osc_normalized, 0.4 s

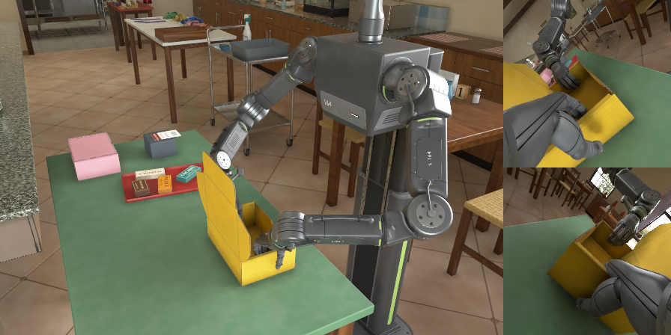R 413 -118 17, 1 5 -100, 4 100 5, 8, tips 13 30 104, 18 50 105, 4 51 105, -10 53 102, -23 52 91. L 420 121 53, 0 -6 -100, 4 100 -6, 37, tips 13 -14 104, 18 -64 105, 3 -64 105, -11 -65 102, -23 -67 92. Base. Camera 902 884 796, -43 -78 -46, -88 48 0

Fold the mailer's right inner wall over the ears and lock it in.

[-0.001, 0.001, 0.003, 0.000, 0.000, 0.000, 0.43, -0.001, -0.071, 0.002, 0.000, 0.057, 0.000, 0.000, 0.057, 0.000, 0.000, 0.059, 0.000, 0.000, 0.057, 0.000, -0.070, 0.382, 0.346, -0.084, -0.173, 0.493, -0.08, -0.001, 0.010, 0.000, 0.000, -0.018, 0.000, 0.000, -0.014, 0.000, 0.000, -0.014, 0.000, -0.001, -0.018, 0.000, 0.000, 0.000, 0.000]
